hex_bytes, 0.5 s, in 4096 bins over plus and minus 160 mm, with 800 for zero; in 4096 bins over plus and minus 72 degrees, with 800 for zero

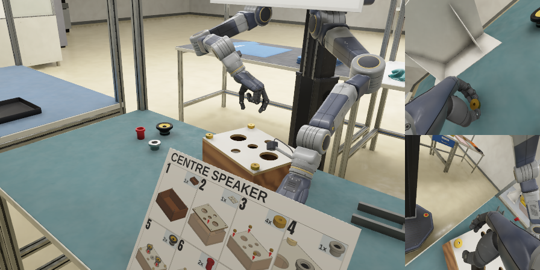R 185 430 1220, 0 100 0, 94 0 -35, 50, tips 14 14 124, 23 79 125, 6 79 125, -10 40 66, -22 39 59. L 207 585 746, 0 100 0, 62 0 79, 19, tips 15 -28 125, 24 -62 126, 7 -62 125, -10 -42 57, -22 -42 51. Base. Camera 1433, 0 41 91, 100 -1 0

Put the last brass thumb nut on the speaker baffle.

80080080080080080078A80080080080080080080080080080080080080080080088B8E142B8017FE5FFF738087BD7E27FB81C7ED7F48207F08057EA7F7800800800800800800
